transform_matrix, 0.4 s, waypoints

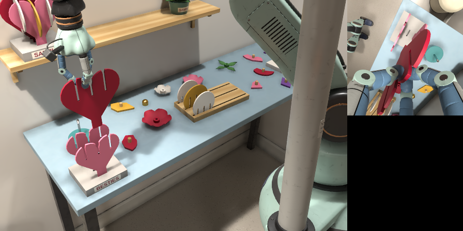R 469 349 1095, -4 -2 -100, 100 -3 -4, 1, tips 0 -10 146, 6 6 143, -5 6 144. Base. Camera -262 655 1545, 62 -52 -59, -64 -77 1
matrix: 0.029 0.999 -0.044 0.469 0.999 -0.030 -0.023 0.349 -0.025 -0.043 -0.999 1.095; gripper: 0.001; thumb: 0.000 -0.010 0.146; index: 0.006 0.006 0.143; middle: -0.005 0.006 0.144
base: 0.000 0.000 0.000

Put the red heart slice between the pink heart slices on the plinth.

matrix: 0.029 0.999 -0.043 0.469 0.999 -0.030 -0.018 0.370 -0.019 -0.042 -0.999 1.094; gripper: 0.011; thumb: 0.000 0.010 0.133; index: -0.013 -0.007 0.128; middle: 0.014 -0.008 0.129
